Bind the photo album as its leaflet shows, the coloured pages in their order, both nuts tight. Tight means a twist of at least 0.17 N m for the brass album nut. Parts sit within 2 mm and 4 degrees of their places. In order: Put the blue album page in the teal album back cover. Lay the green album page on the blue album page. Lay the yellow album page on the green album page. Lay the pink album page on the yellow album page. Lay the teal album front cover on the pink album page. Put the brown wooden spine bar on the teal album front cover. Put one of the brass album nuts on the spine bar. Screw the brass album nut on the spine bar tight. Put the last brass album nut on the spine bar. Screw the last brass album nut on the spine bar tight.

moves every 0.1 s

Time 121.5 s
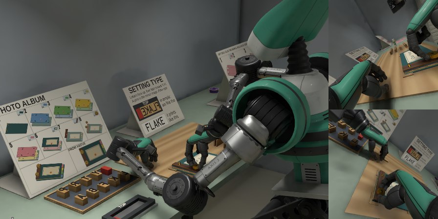C517 R527673642498600501432498573017t516530624i524563626m506562625r490543556l478542551e577606700 L490677657533586540473549417012t515466624i521439626m504439625r488439622l472436609e513654553

Rt502511497
R500501500500499499500t501506499i499497499m500497499
R500501499500497499500t499500500i500500501m501500500
R500500499500491500500t500499500i500501500m500501500
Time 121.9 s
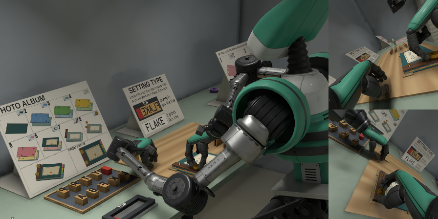C517 R527673641499600501430498571019t516529624i524564626m506563626r490543556l478542551e577606700 L490677657533586540473549417012t515466624i521439626m504439625r488439622l472436609e513654553

R499501499500482500500t500498500i500501500m500501500
R499501500500468500500t500498499i500502499m500502499e521486520
R500501501499453499500t500497500i500502500m500502500
R501500501499442499500t500495500i500505500m500506500r500498503l500499503e546479532 Lt497520502
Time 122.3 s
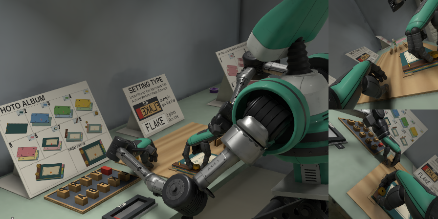C517 R528673641500600501404499528024t516527624i524566626m506566625r490543556l478542551e585602707 L490677657533586540473549417012t515466624i521439626m504439625r488439622l472436609e513655553

R501500502499438500500t500497500m500506500r500499503
R500499502499444501500m500504500r500498506l501498506e535477516
R499500502499456501500m500501500r500499504
R498499501499464501500m500499500l500500503e506471498
